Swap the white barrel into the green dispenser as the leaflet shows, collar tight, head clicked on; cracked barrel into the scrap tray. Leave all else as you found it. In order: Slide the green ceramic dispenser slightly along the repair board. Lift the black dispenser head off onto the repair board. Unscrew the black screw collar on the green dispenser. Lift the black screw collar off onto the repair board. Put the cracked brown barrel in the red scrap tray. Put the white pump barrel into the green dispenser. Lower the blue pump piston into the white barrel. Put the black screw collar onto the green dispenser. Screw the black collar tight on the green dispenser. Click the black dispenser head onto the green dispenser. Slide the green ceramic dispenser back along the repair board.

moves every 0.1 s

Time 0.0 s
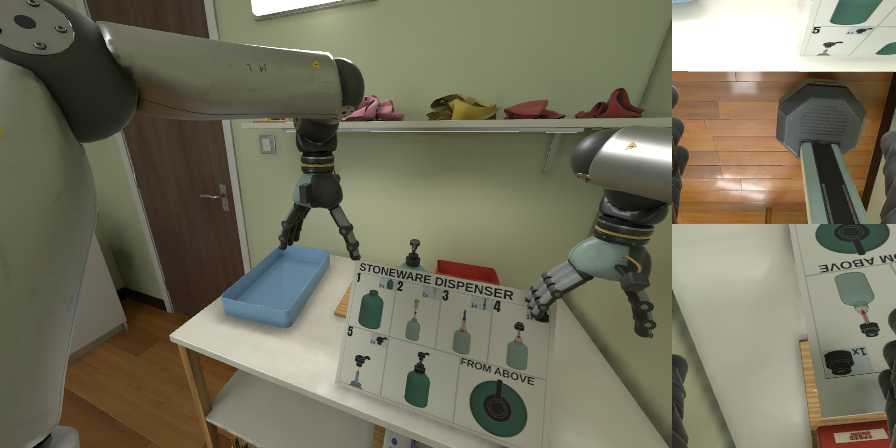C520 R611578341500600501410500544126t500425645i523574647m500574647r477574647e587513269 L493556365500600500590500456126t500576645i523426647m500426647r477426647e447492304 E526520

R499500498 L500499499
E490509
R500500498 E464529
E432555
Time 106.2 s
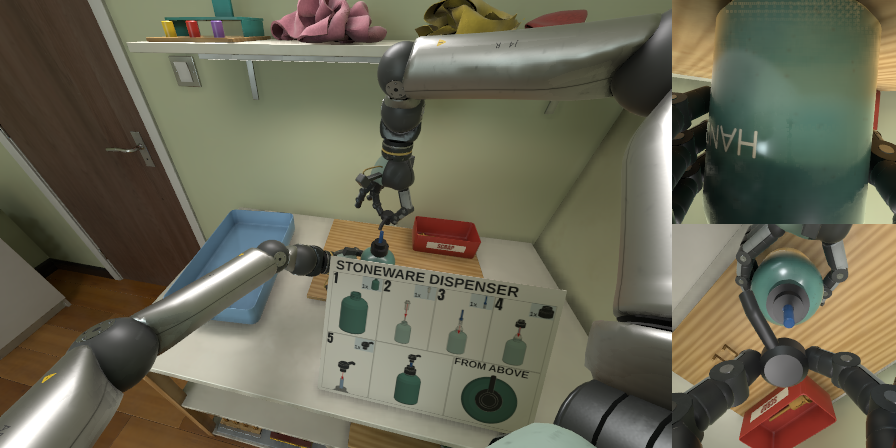C538 R530589372501600501439500579025t500478644i523579645m500520646r477584643e582507318 L530635371586542527470501595087t500556645i523451646m500451646r477452647e424592290 E480538

hold
hold
hold
R498506498498500501500
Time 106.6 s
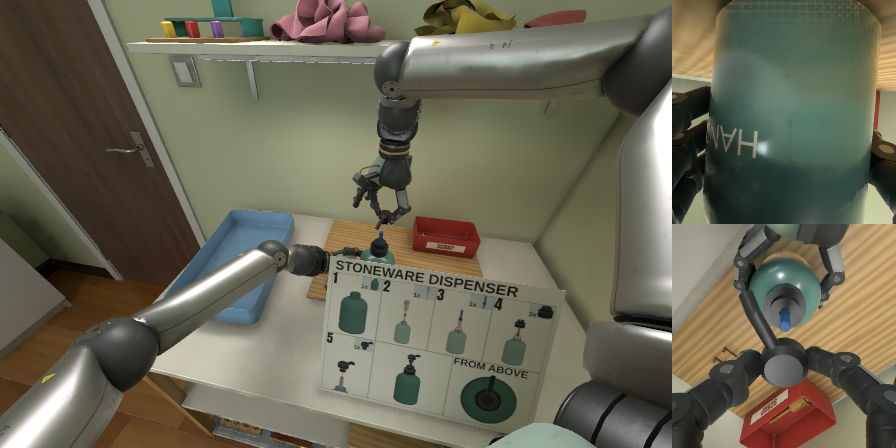C538 R530589372500600500439500580025t500478644i523579645m500520646r477584643e581508318 L530635372586543527470501595087t500556645i523451646m500451646r477452647e423592290 E480538

R497513498497500502500
R498515498
R499512498
R499508498500500500500
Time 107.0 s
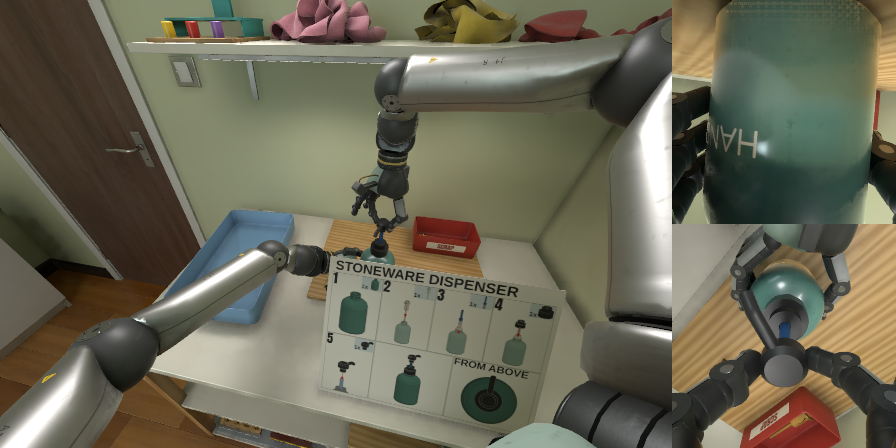C538 R529595372499600498439501580025t500478644i523579645m500520646r477584643e581511320 L530635371586543527470501595087t500556645i523451646m500451646r477452647e423592290 E480538

R500507498
R500506499
R500505499
R500504498
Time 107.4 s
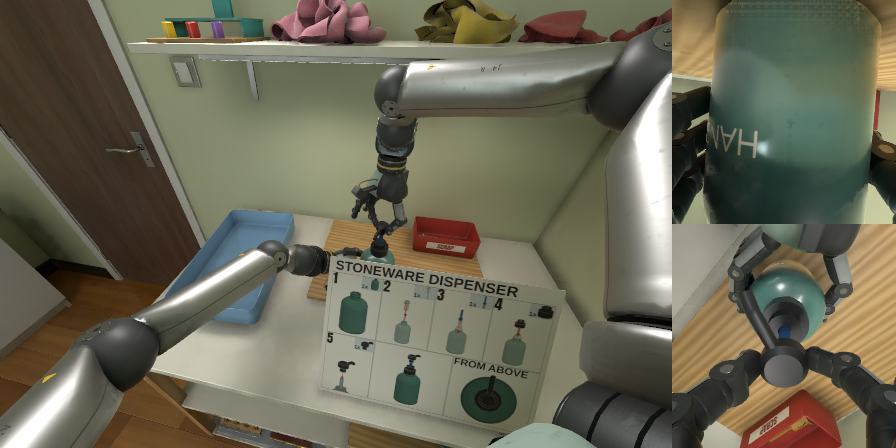C538 R529597372499600498439501580025t500478644i523579645m500520646r477584643e582512321 L530635372586542527470501595087t500556645i523451646m500451646r477452647e423592290 E480538

hold
hold
R500504499
R500507499
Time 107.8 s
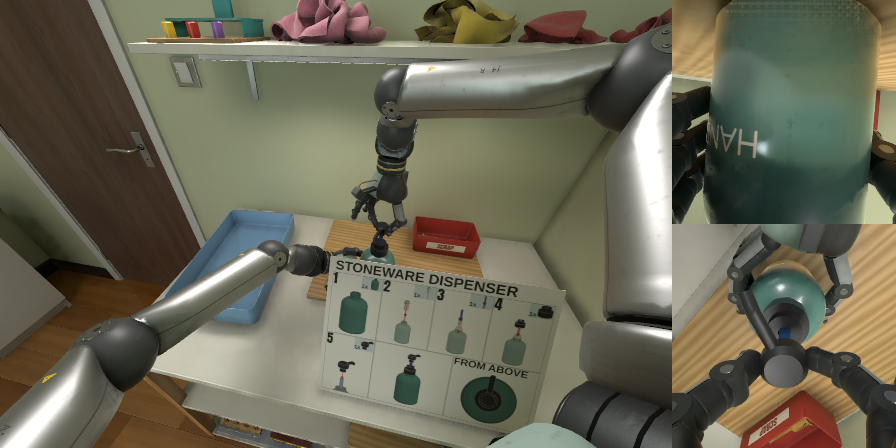C538 R529598372498600498439501580024t500478644i523579645m500520646r477584643e582513322 L530635372586543527470501595087t500556645i523451646m500451646r477452647e423592290 E480538

R500509499
R500510499
R501510499
R500505499
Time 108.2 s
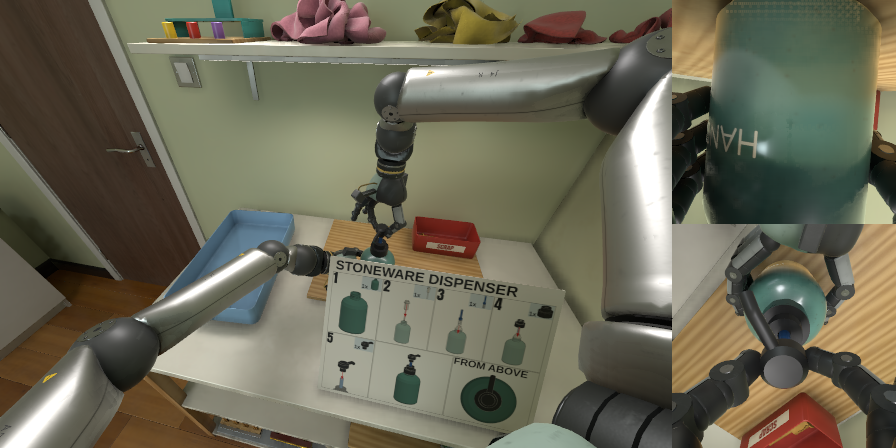C538 R529599373498600498440501580024t500478644i523579645m500520645r477584643e582514322 L530635372586542527470501595087t500556645i523451646m500451646r477452647e424592291 E480538

R500497498
R500489498e495493497
R500485499
R499487498
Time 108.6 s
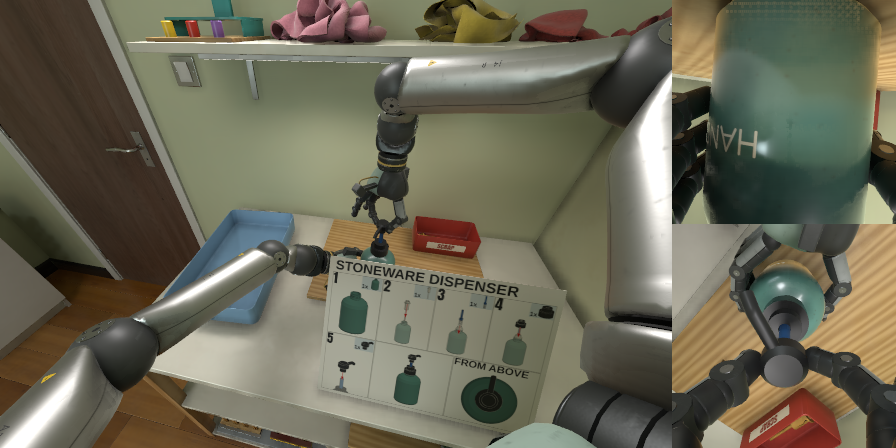C538 R529595372498600497439501580024t500478644i523579645m500520646r477584643e581511321 L530635372586543527470501595087t500556645i523451646m500451646r477452647e423592290 E480538

R500493498
hold
hold
R499497498
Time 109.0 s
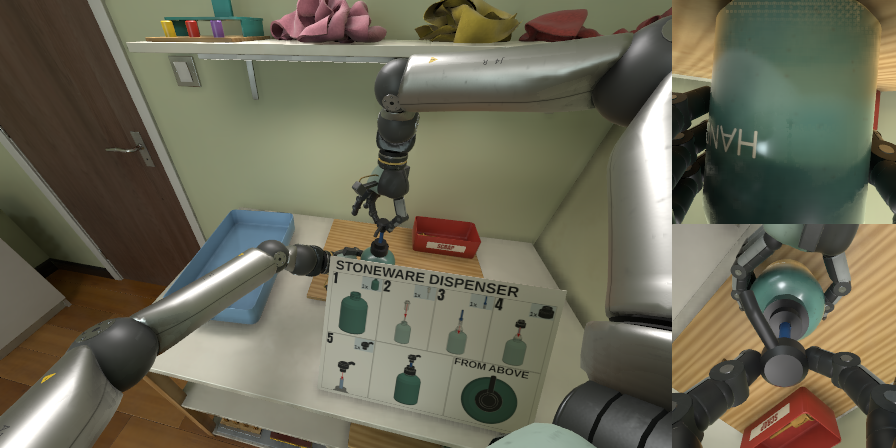C538 R529595372499600497439501580025t500478644i523579645m500520646r477584643e581511320 L530635371586543527470501595087t500556645i523451646m500451646r477452647e423592290 E480538

Rt500518493m500472488r500504498
R499501498t500506498m500490497r500501499
R499505498t500499500m500499500r500499500
R500509499m500500499r500499501
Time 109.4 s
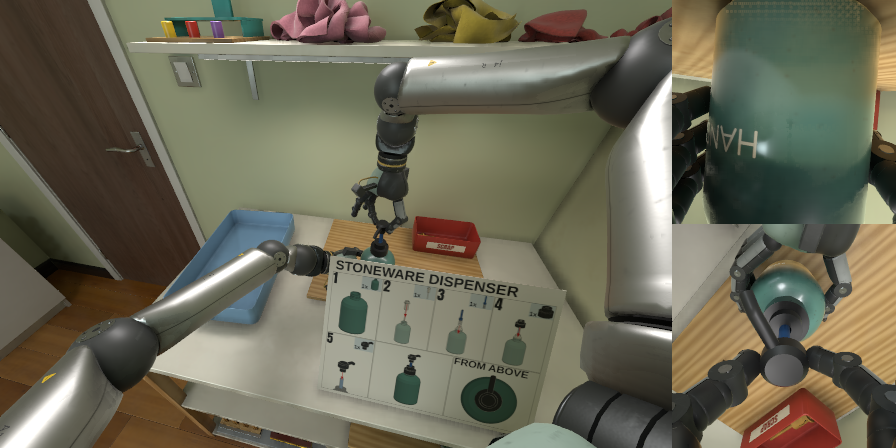C538 R529596372499600498439501580027t500477644i523579645m500521646r477584643e581511321 L530635372586543527470501595087t500556645i523451646m500451646r477452647e423592290 E480538

R500509499t500499500m500500499
Rm500500499
R499500498t500497500i500504498m500503500r500502499
Rt500492500i500511494m500508500r500508495
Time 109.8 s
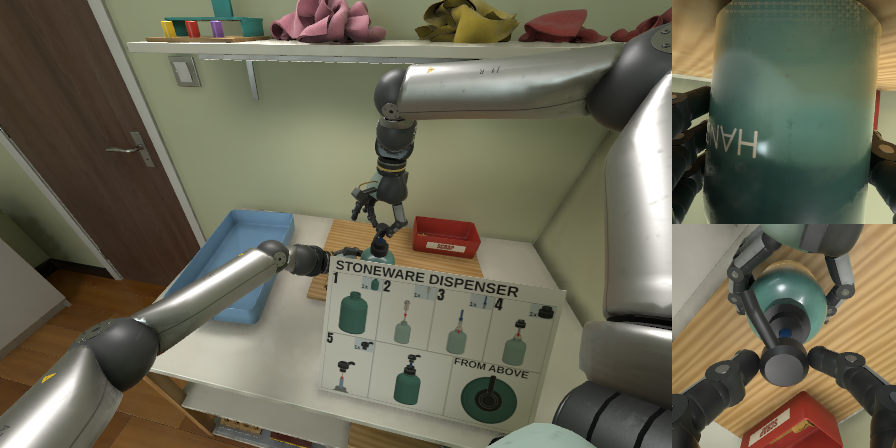C538 R529598372499600497439501580032t500474644i523580644m500524646r477586642e582512321 L530635372586543527470501595087t500556645i523451646m500451646r477452647e423592290 E480538

Rt500488500i500516491m500512500r500512491
R500493499t500487500i500516490m500512500r500509494
R500485498t500488500i500513491m500511500r500511491
R500477496t500489500i500508493m500510500
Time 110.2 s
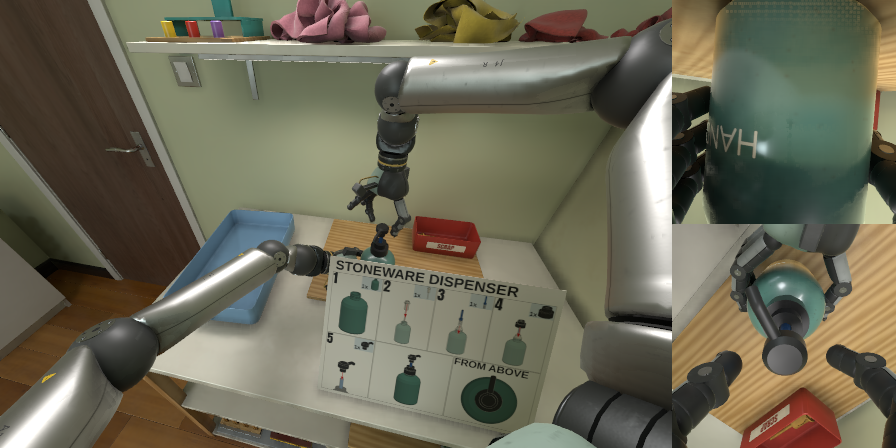C538 R529594372499600497439501580058t500461645i523599633m500537646r477597634e582511321 L530635371586543527470501595087t500556645i523451646m500451646r477452647e423592290 E480538

R501474494502500499500t500493500i500505495r500506495e497486491
R502474489504500499500r500504496e502482486
R504477483505500499500i500502498e507482483
R505483484505500499500i500502498e508488485
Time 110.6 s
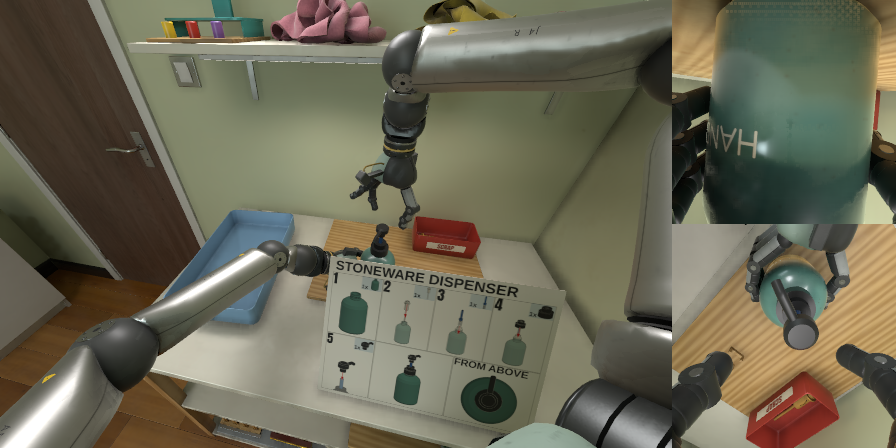C538 R531584367500600504439497579069t500456645i523598633m500542646r477602630e584504314 L530635372586542527470500595087t500556645i523451646m500451646r477452647e423592290 E480538

R503489487504500499500
R501494493
Ri500503498
hold
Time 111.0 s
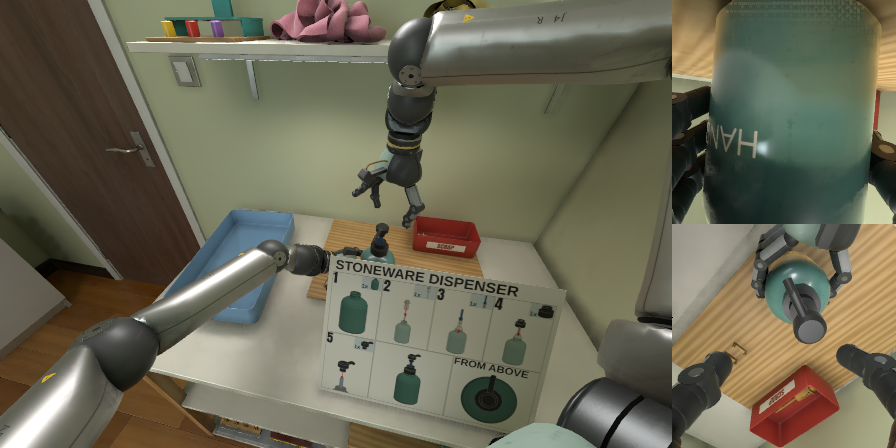C538 R531582365500600506439495579069t500456645i523597634m500542646r477602629e586502311 L530635372586542527470501595087t500556645i523451646m500451646r477452647e423592290 E480538

Ri500504497
Ri500504496 L500498499
L502494503500499500500
Ri500503497 L506490509500497500500
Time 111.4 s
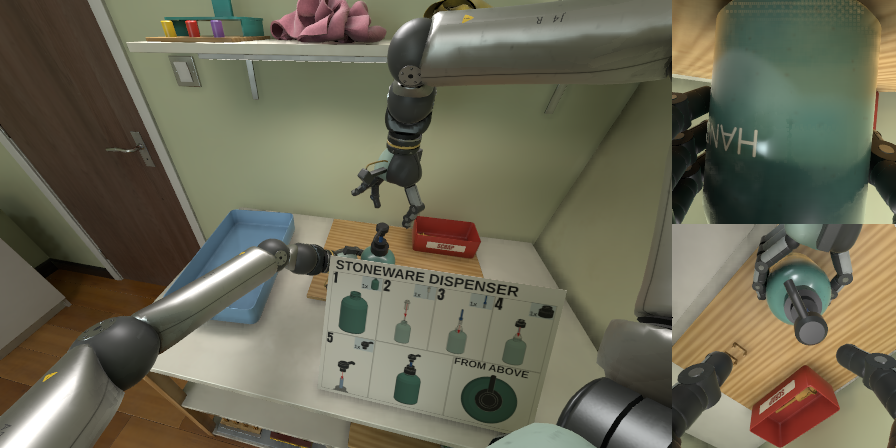C538 R532582365500600506439496579069t500456645i523599633m500542646r477602629e586502311 L530634373586543528469501595087t500556645i523451646m500451646r477452647e424591290 E480538

Ri500502498 L512490519501495500500
L515493525501493500500
R500499497 L517494527501492500500
L516494526501492500500
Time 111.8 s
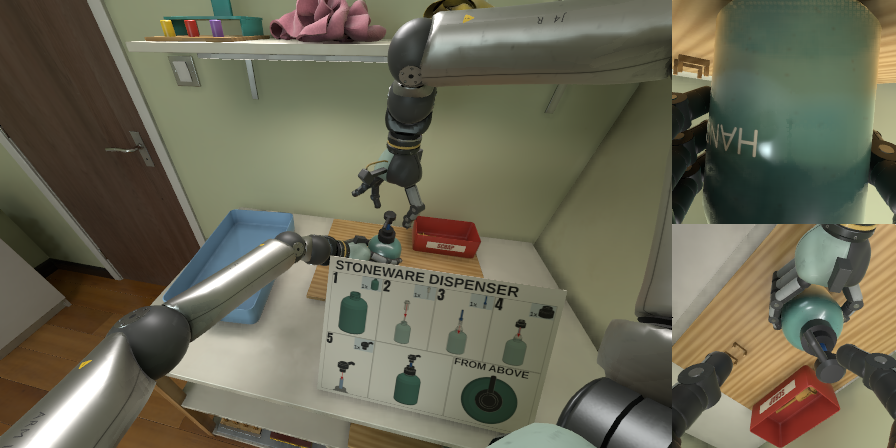C538 R532582365500600506439496579069t500456645i523598633m500542646r477602629e586502311 L537633384583543536459501591087t500556645i523451646m500451646r477452647e435589293 E480538

Ri500502498 L514496522501494500500
Ri500505496 L510499517501495500500
L505501510
L502502503500498500500
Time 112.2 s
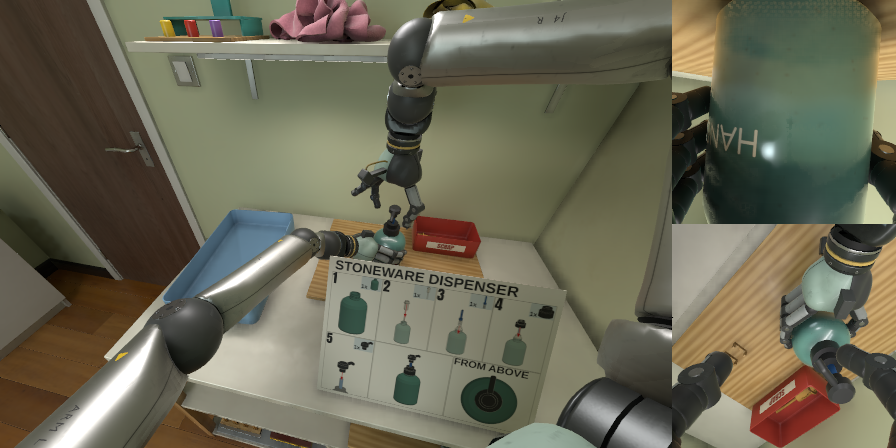C538 R531582365500600506439496579069t500456645i523599632m500542646r477602629e586502311 L541634391581543541455500589087t500556645i523451646m500451646r477452647e447586294 E480538

hold
Ri500502498
hold
hold
Ri500503498
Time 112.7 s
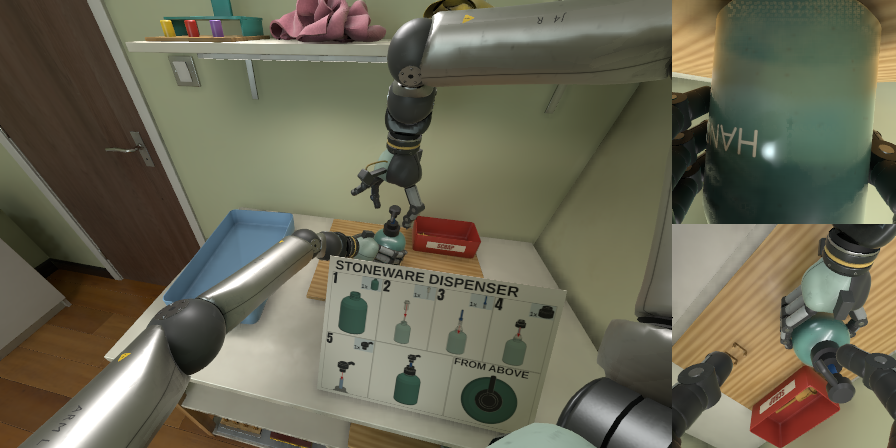C538 R531582365500600506439496579069t500456645i523600631m500542646r477602629e586502311 L541635391580543542454501589087t500556645i523451646m500451646r477452647e448586294 E480538

hold
Ri500502498 L498497497
hold
hold
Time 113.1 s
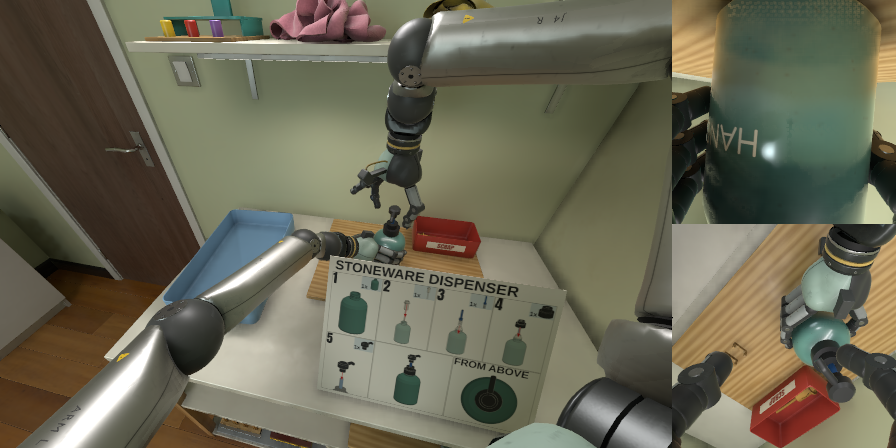C538 R531582365500600506439496579069t500456645i523603629m500542646r477602629e586502311 L541635391580543542454501589087t500556645i523451646m500451646r477452647e448587294 E480538

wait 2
L499499498
L499500498
L499497497
hold
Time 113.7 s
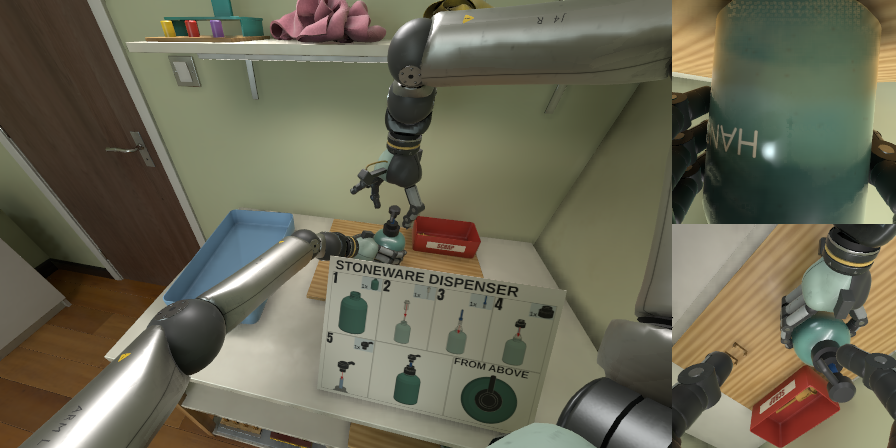C538 R531582365500600506439496579069t500456645i523603629m500542646r477602629e586502311 L541635391580543542454501589087t500556645i523451646m500451646r477452647e448587294 E480538

L499497498
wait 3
Lt500466498m500518500r500518499
L499499498t500484501i500509500m500509500r500509500
L499500498t500501500i500500501m500501500r500500501
Li500499500m500499500r500499500
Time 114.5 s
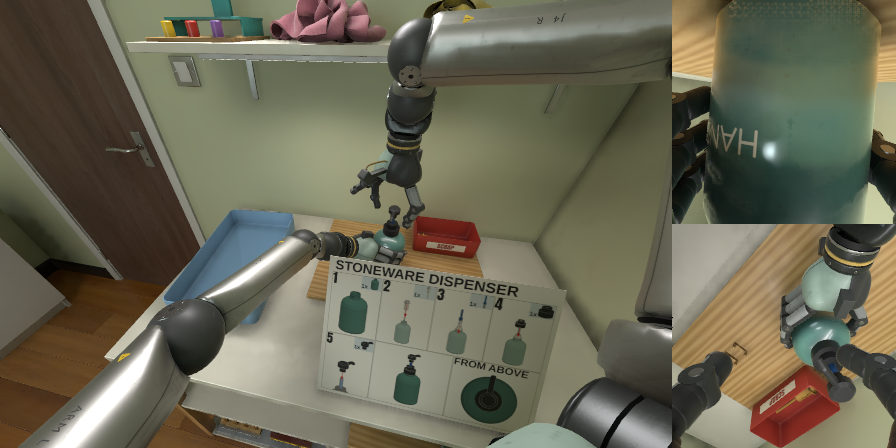C538 R531582365500600506439496579069t500456645i523603629m500542646r477602629e586502311 L541635391580543542454501589090t500558645i523449646m500450646r477451647e448587294 E480538

hold
Lt500500501i500499500m500499500r500499500
Lt500501500i500499500m500499500r500499500
Lt500504500i500494500m500494500r500494500
L498499497t500506499i500492500m500491500r500492500
L491498493t500507499i500490500m500490500r500489499
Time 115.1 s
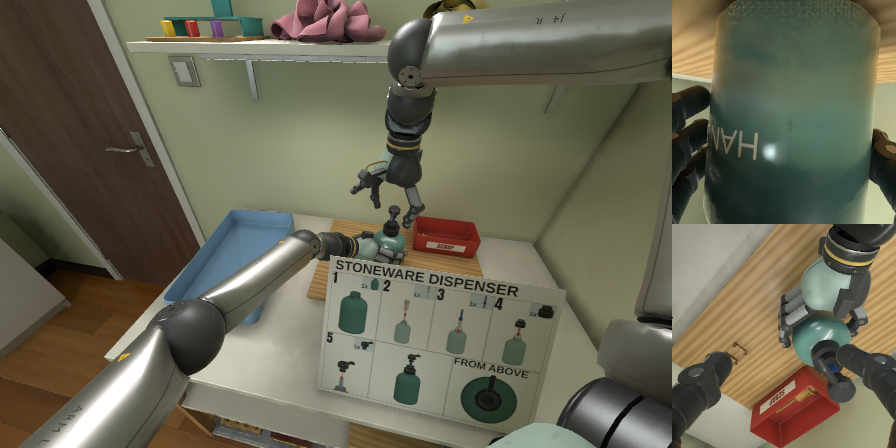C538 R531582365500600506439496579069t500456645i523603629m500542646r477602629e586502311 L541635391580543542454500589099t500561645i523444646m500445646r477445647e448587294 E480538

L481496489t500508500i500490500m500490500r500489500
L472491484t500509500i500490500m500490500r500489500
L467485481t500507502i500492501m500489501r500492501
L463482478t500504501i500493500r500492500
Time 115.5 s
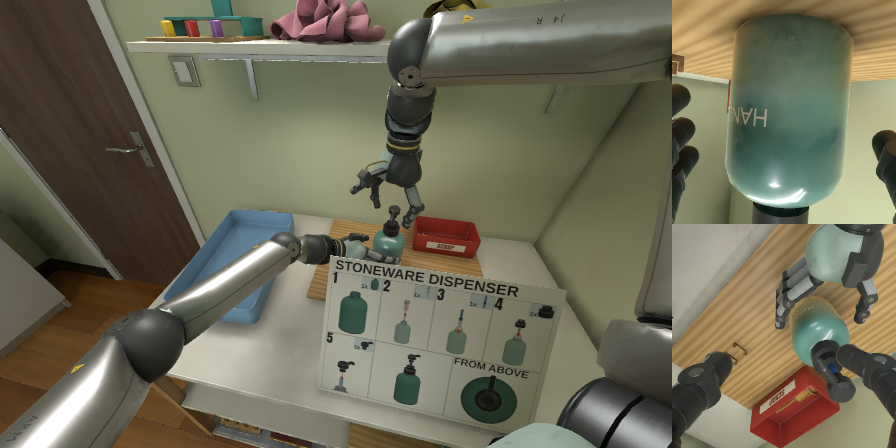C538 R531582365500600506439496579069t500456645i523603629m500542646r477602629e586502311 L530631385580543542453500588122t500571645i523432646m500431646r477432647e429590292 E480538

L464480479t500504500i500495500m500496500
L469483482
L477486486
L488492492
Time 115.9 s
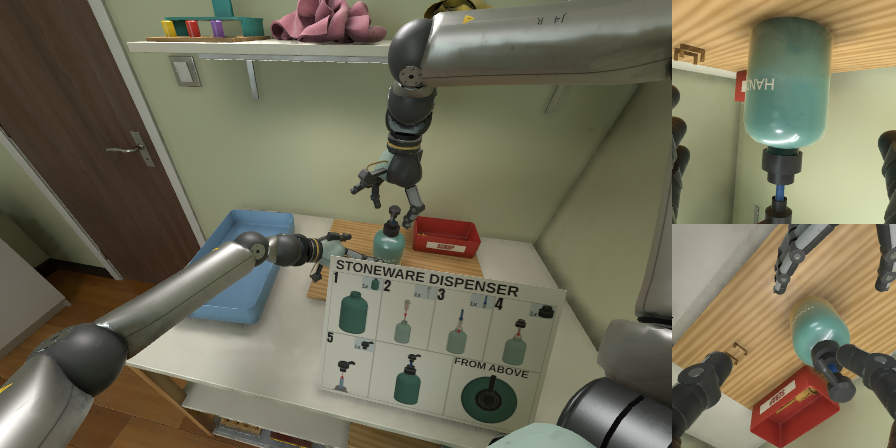C538 R532582365500600506439496579069t500456645i523603629m500542646r477602629e587502311 L517625378580543542453500588126t500574645i523427646m500427647r477427647e413591287 E480538

hold
hold
hold
hold
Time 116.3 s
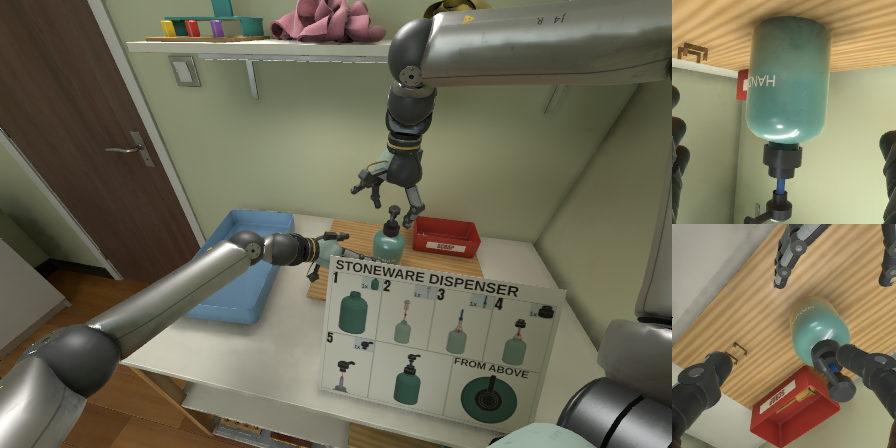C538 R532582365500600506439496579069t500456645i523603629m500542646r477602629e587502311 L516624378580543542454500589126t500575645i523427646m500427646r477427647e412590287 E480538

hold
L499499499
hold
hold
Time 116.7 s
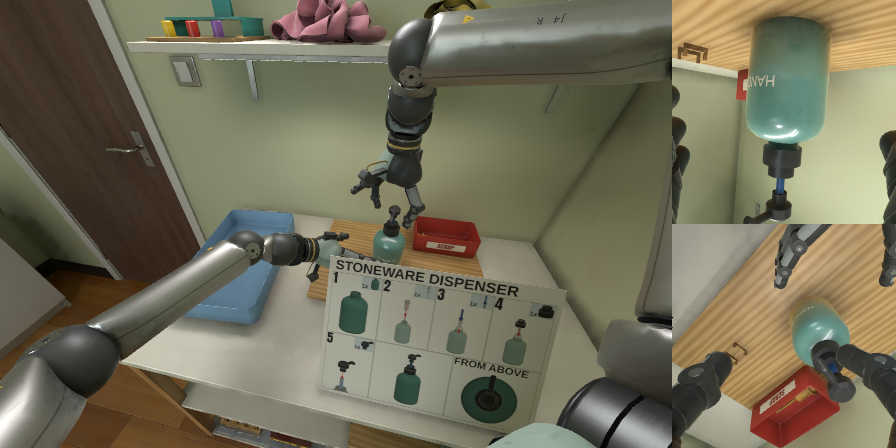C538 R532582365500600506439496579069t500456645i523603629m500542646r477602629e587502311 L516624378580543542454500589126t500575645i523427646m500427646r477427647e412590287 E480538

L500499499
hold
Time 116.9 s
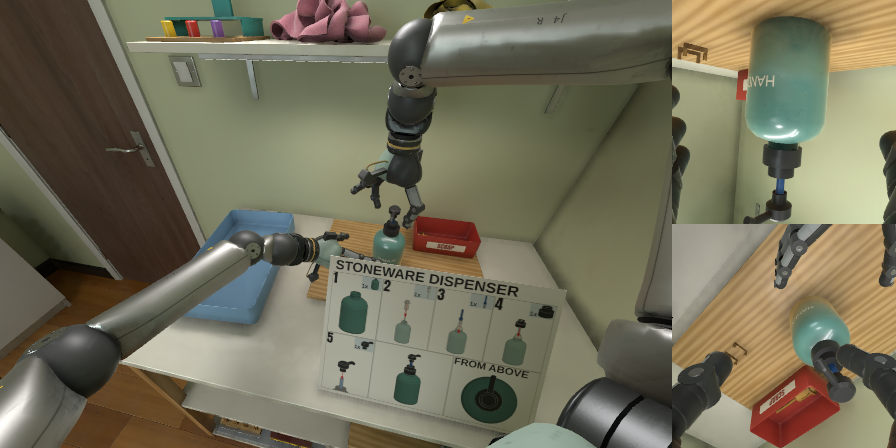C538 R532582365500600506439496579069t500456645i523603629m500542646r477602629e587502311 L516624378580543542454500589126t500575645i523427646m500427646r477427647e412590287 E480538

hold
hold
hold
hold
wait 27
done
